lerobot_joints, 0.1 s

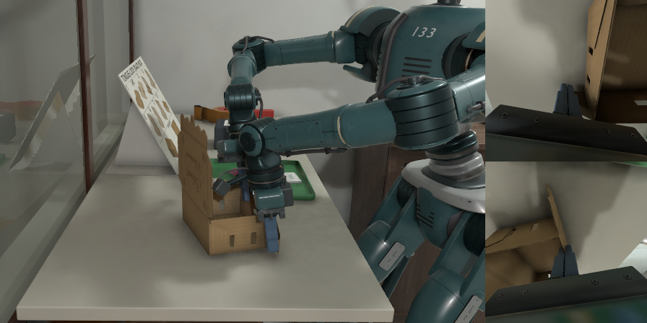R joints 79 38 -97 107 -95 63 -24, 416 -68 59, -1 31 -95, -100 -3 0, 0. L joints 82 27 -104 92 -91 78 -130, 430 107 27, -15 4 -99, -26 -97 0, 0. Torso joints 371. Base. Camera 803 953 471, -33 -90 -29, -94 33 4
{"right_j1.pos": 79.2, "right_j2.pos": 37.7, "right_j3.pos": -97.1, "right_j4.pos": 106.5, "right_j5.pos": -94.8, "right_j6.pos": 62.7, "right_j7.pos": -23.8, "right_grip.pos": 0, "left_j1.pos": 82.5, "left_j2.pos": 27.2, "left_j3.pos": -104.2, "left_j4.pos": 92.4, "left_j5.pos": -90.8, "left_j6.pos": 78.4, "left_j7.pos": -129.7, "left_grip.pos": 0, "t1.pos": 371.4, "forward.pos": 0.0, "left.pos": 0.0, "turn_left.pos": 0.0}

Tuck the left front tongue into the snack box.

{"right_j1.pos": 79.0, "right_j2.pos": 37.6, "right_j3.pos": -97.1, "right_j4.pos": 106.3, "right_j5.pos": -94.9, "right_j6.pos": 62.3, "right_j7.pos": -23.9, "right_grip.pos": 0, "left_j1.pos": 82.7, "left_j2.pos": 26.3, "left_j3.pos": -104.5, "left_j4.pos": 92.2, "left_j5.pos": -91.4, "left_j6.pos": 78.4, "left_j7.pos": -134.6, "left_grip.pos": 0, "t1.pos": 371.6, "forward.pos": 0.0, "left.pos": 0.0, "turn_left.pos": 0.0}
